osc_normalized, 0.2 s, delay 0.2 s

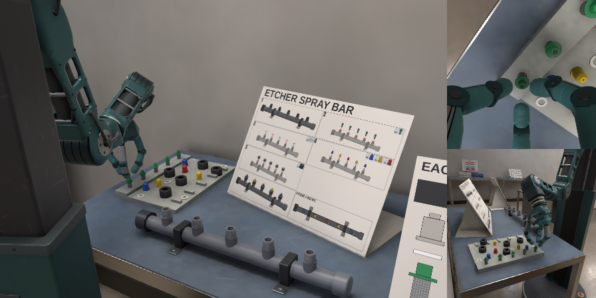R 449 27 70, 0 0 -100, -26 -97 0, 23, tips 0 -20 152, 17 10 152, -17 10 152. Base. Camera -610 -416 556, 92 15 -37, 14 -99 -6

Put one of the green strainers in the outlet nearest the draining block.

[0.001, 0.000, -0.064, 0.000, 0.000, 0.000, 0.69, 0.000, 0.000, 0.000, 0.000, 0.000, 0.000, 0.000, 0.000, 0.000, 0.000, 0.000, 0.000]
